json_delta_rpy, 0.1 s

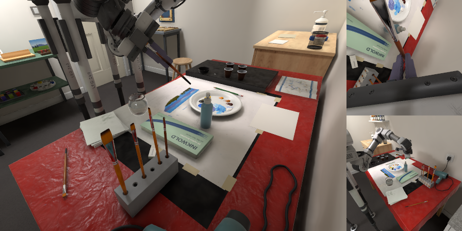R 655 -145 279, 48 52 -71, 39 59 70, 7. Base. Camera 975 -490 417, -55 62 -56, 77 64 -4

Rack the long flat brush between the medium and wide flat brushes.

{"arm": {"position": {"x": -5.4, "y": -13.9, "z": -0.6}, "rotation": {"roll": 3.3, "pitch": 2.9, "yaw": -7.2}, "grip": 0.00}}
